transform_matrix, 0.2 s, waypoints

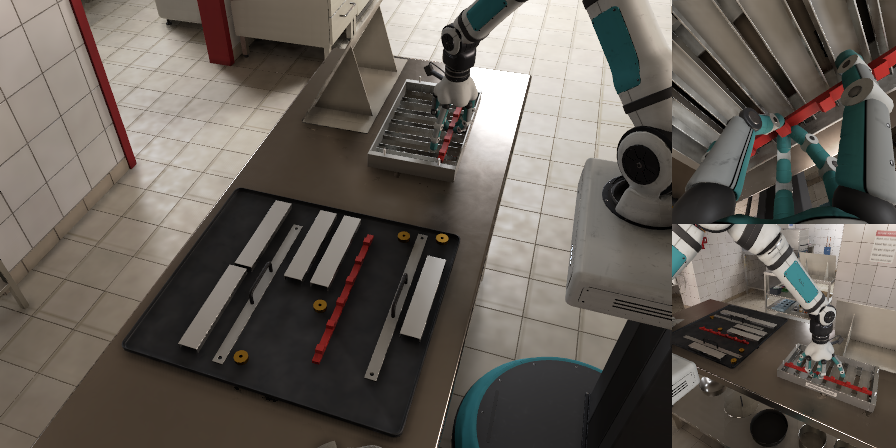R 468 -377 55, -1 -7 -100, -100 -3 1, 12, tips 0 -14 146, 89 -29 145, 8 11 146, -8 11 146, -89 -29 145. Base. Camera 278 907 933, 27 -67 -69, -94 -34 -4
matrix: 0.027 -1.000 -0.006 0.468 -0.997 -0.026 -0.071 -0.377 0.071 0.008 -0.997 0.055; gripper: 0.012; thumb: 0.000 -0.014 0.146; index: 0.089 -0.029 0.145; middle: 0.008 0.011 0.146; ring: -0.008 0.011 0.146; little: -0.089 -0.029 0.145
base: 0.000 0.000 0.000

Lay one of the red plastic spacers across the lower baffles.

matrix: 0.026 -1.000 -0.006 0.468 -0.997 -0.026 -0.073 -0.376 0.072 0.008 -0.997 0.047; gripper: 0.000; thumb: 0.000 -0.001 0.138; index: 0.090 -0.029 0.145; middle: 0.006 0.002 0.141; ring: -0.007 0.002 0.141; little: -0.090 -0.029 0.145
